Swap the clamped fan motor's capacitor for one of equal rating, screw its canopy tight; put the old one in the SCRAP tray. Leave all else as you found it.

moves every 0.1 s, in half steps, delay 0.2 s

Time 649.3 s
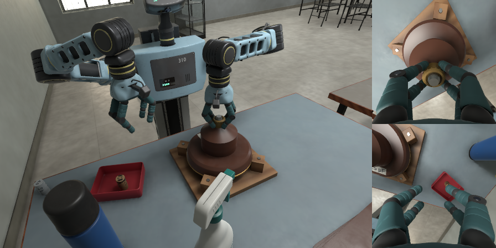C536 R460578367500600500429500430042t519471631i519529631m481529631r481471631e396546402 L519598387500600500410500543016t520515630i519483631m481484630r481516631e571554443

L502502504502652501500
L501502503502652501500
L501502503502648501500
L501502503502628501500e497514494
L501502503502604501500
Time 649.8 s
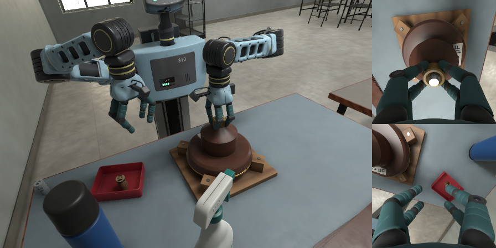C536 R460578367500600500429500430042t519471631i519529631m481529631r481471631e396546402 L519599387500600500490500599016t520515630i519483631m481484630r481516631e572558441

L501502503502568501500t498483493i501529485m501526486r501472485
Li501529485m501526486r501472485
Li501529485m501526486r501472485
Li501529485m501526486r501472485
Li501529485m501526486r501472485
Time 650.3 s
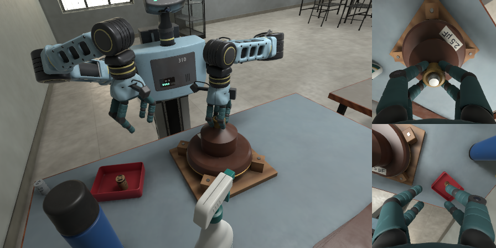C536 R460578367500600500429500430042t519471631i519529631m481529631r481471631e396547402 L519599387500600500545500590016t520515630i519483631m481484630r481516631e572559441

Li501529485m502526486r501472485
Lt499487495i501522490m501520491r501478490
Lt500496498i500508497m500507497r500492497
L502502504500498500500t500501500i500499500m500499500r500501500
Lt500503500i500497500m500497500r500503500
L501500503500496500500t500505500i500495500m500495500r500505500
L501500503500490500500t499510500i500491500m500490500r500510500
L501500503500482500500t499510500i500491500m500489500
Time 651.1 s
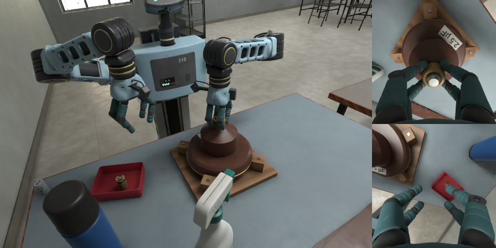C536 R460578367500600500429500430042t519471631i519529631m481529631r481471631e396547402 L519599387500600500545500589023t520519631i519479631m481481630r481519631e572559441

L501498503500466500500t499505501i500495500m500494501r500505500
L501498503500444500500i500499500m500499500
L501498503500410500500t500499500
L501498503500382500500i500501500m500501500e498484503
L501498503501362498500
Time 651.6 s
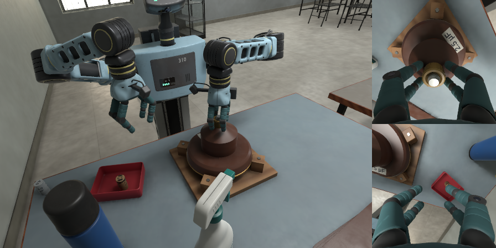C536 R460578367500600500429500430042t519471631i519529631m481529631r481471631e396547402 L519599387500600500519500598038t519527631i519472631m481472631r481527631e572558441

L501498503501352498500
L501500503499348497500
L501500503498346499500
L501500503498346499500e496478507
L501498503498346499500
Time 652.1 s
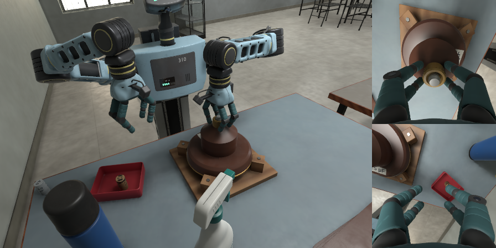C536 R460578367500600500429500430042t519471631i519529631m481529631r481471631e396546402 L519599387500600500430500572037t519526631i519473631m481473631r481527631e571555442

L500498504500346500500
L501498503500348500500
L501500503500348500500
L501498503498346499500
L501498503499346497500
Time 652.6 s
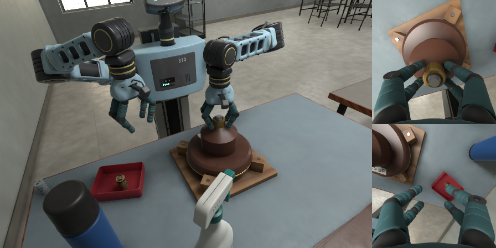C536 R460578367500600500429500430042t519471631i519529631m481529631r481471631e396547402 L519599387500600500403500477037t519526631i519473631m481473631r481527631e571551444

L501498503501346498500e489474507
L501498503500346500500
L501498503500346500500
L499498502500346500500
L501498503501348498500
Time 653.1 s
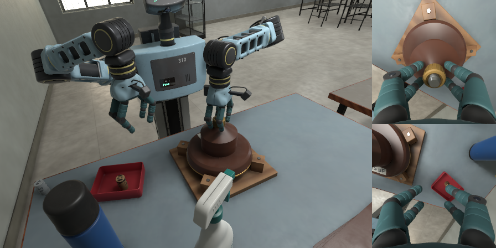C536 R460578367500600500429500430042t519471631i519529631m481529631r481471631e396547402 L519599387500600500470500405037t519526631i519473631m481473631r481527631e570546445

L501500503501348498500
L501500503501348498500e485470510
L501500503498346499500
L501498503498346499500
L501498503498346499500
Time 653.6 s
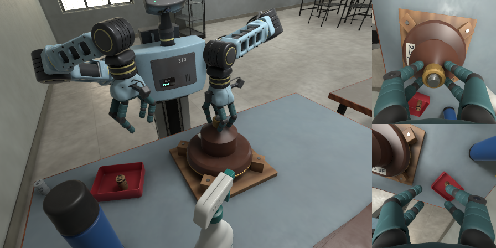C536 R460578367500600500429500430042t519471631i519529631m481529631r481471631e396547402 L519599387500600500573500432037t519526631i519473631m481473631r481527631e567541447

L501498503500346500500
L499498502500346500500
L501498503500350500500
L501498503500370500500
L501498503500396500500
